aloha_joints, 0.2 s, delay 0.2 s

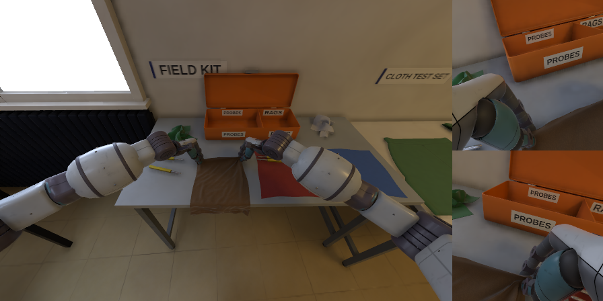R joints 62 41 -53 107 37 -60 62, 733 -80 853, 0 37 -93, 100 1 0, 0, tips 21 57 150, 32 69 154, 6 68 153. L joints 70 50 -64 107 42 -53 66, 729 129 850, -1 -37 -93, -100 0 1, 0, tips 20 -50 154, 28 -65 155, 6 -62 155. Torso joints 481. Base. Head 0 45. Camera 196 0 1446, 71 0 -71, 0 -100 0
[1.213, 0.866, -1.109, 1.872, 0.725, -0.918, 1.146, 0.00, 0.020, -0.050, 0.154, 0.028, -0.065, 0.155, 0.006, -0.062, 0.155, 1.086, 0.718, -0.925, 1.866, 0.643, -1.050, 1.074, 0.00, 0.021, 0.057, 0.150, 0.032, 0.069, 0.154, 0.006, 0.068, 0.153, 0.481, 0.000, 0.000, 0.000, 0.001, 0.786]

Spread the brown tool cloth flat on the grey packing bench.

[1.217, 0.861, -1.109, 1.860, 0.730, -0.916, 1.138, 0.00, 0.025, -0.084, 0.140, 0.029, -0.043, 0.145, 0.007, -0.051, 0.149, 1.090, 0.713, -0.925, 1.850, 0.648, -1.045, 1.065, 0.00, 0.024, 0.075, 0.142, 0.030, 0.053, 0.147, 0.006, 0.060, 0.149, 0.481, 0.000, 0.000, 0.000, 0.001, 0.786]
